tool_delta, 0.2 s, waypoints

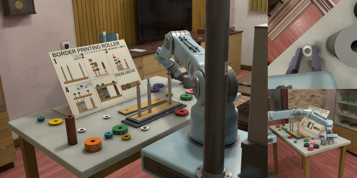R 248 473 1619, 56 82 13, 23 -1 -97, 28. Base. Camera 489, -2 30 96, 100 5 0

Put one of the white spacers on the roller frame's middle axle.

R499504480500500500495 B500500500
